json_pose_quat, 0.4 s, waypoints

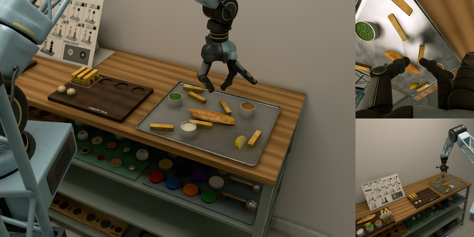R 662 -442 961, 1 -5 -100, 35 -94 5, 23, tips 0 -24 176, 30 122 159, 0 22 178, -30 123 158. Camera -404 -405 1600, 80 8 -60, 10 -99 1
{"arm": {"position": [0.662, -0.442, 0.961], "rotation": [0.023, 0.984, 0.179, 0.002], "gripper": 0.023, "thumb": [0.000, -0.024, 0.176], "index": [0.030, 0.122, 0.159], "middle": [0.000, 0.022, 0.178], "ring": [-0.030, 0.123, 0.158]}}

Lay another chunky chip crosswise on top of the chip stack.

{"arm": {"position": [0.655, -0.476, 0.922], "rotation": [0.027, 0.986, 0.163, 0.005], "index": [0.030, 0.125, 0.156], "ring": [-0.030, 0.126, 0.157]}}
